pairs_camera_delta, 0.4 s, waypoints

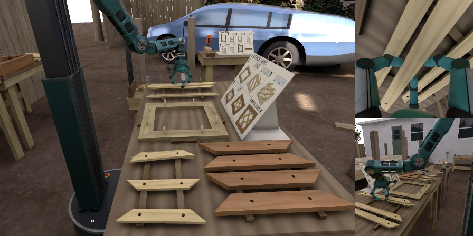R 24 -190 1315, 2 89 45, -14 -44 89, 48, tips 0 -33 139, 27 16 140, -28 16 140. Base. Camera 1321, -1 -90 -45

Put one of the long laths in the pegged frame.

position x=+8 y=+42 z=-139 rotation rx=-0.3 ry=-20.1 rz=-9.7 grip=-15 thumb thumb_x=+0 thumb_y=+3 thumb_z=-1 index index_x=-2 index_y=-1 index_z=+0 middle middle_x=+2 middle_y=-1 middle_z=+0 | base forward=+0 left=+0 turn_left=+0.0
